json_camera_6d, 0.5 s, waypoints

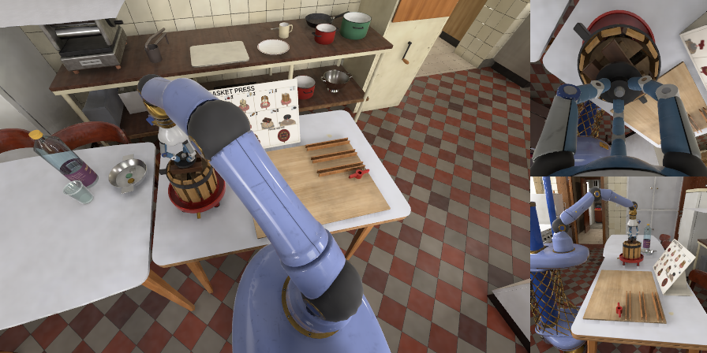R -278 -71 766, 0 58 81, 87 -41 29, 28, tips 0 -22 146, 21 12 146, -18 11 146. Base. Head -13 54. Camera 834, 0 -58 -81
{"arm": {"position": [-0.278, -0.071, 0.766], "rotation": [-0.500, -0.707, 0.501, 0.866, -0.405, 0.292], "gripper": 0.028, "thumb": [0.000, -0.022, 0.146], "index": [0.021, 0.012, 0.146], "middle": [-0.018, 0.011, 0.146]}, "base": [0.000, 0.000, 0.000], "head": [-0.225, 0.948]}

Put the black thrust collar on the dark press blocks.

{"arm": {"position": [-0.277, -0.066, 0.774], "rotation": [-0.500, -0.707, 0.500, 0.866, -0.405, 0.292], "gripper": 0.013, "thumb": [0.000, -0.007, 0.139], "index": [0.001, 0.000, 0.136], "middle": [-0.001, 0.001, 0.136]}, "base": [0.000, 0.000, 0.000], "head": [-0.225, 0.948]}
